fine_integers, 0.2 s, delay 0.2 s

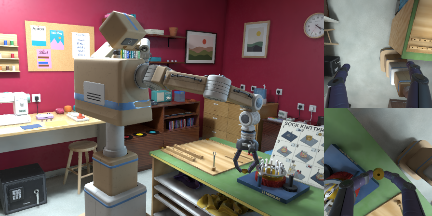R 261 -621 899, 0 0 -100, -61 79 0, 20, tips 0 -17 146, 0 19 146. L 453 280 1163, 0 0 -100, 0 -100 0, 126, tips 0 75 146, 0 -74 147. Base. Camera -793 -1139 1380, 70 69 -19, 71 -71 2
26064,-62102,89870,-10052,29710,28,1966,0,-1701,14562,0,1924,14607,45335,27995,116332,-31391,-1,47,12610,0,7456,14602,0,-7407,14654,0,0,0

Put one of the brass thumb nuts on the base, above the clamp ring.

28086,-62894,90364,-10053,29722,32,467,0,-166,13955,0,-378,13698,45357,27932,116336,-31394,-2,53,12610,0,7456,14602,0,-7407,14654,-6,1,10
